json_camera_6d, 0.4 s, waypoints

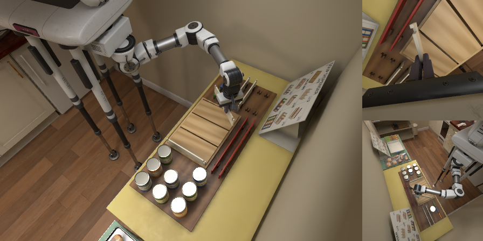R 224 -51 1122, 7 55 83, -95 28 -11, 5. Base. Camera 1093, -6 -55 -83
{"arm": {"position": [0.224, -0.051, 1.122], "rotation": [0.295, 0.786, -0.544, -0.953, 0.285, -0.106], "gripper": 0.005}, "base": [0.000, 0.000, 0.000]}

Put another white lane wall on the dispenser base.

{"arm": {"position": [0.142, 0.023, 1.106], "rotation": [0.683, 0.585, -0.438, -0.728, 0.595, -0.340], "gripper": 0.000}, "base": [0.000, 0.000, 0.000]}
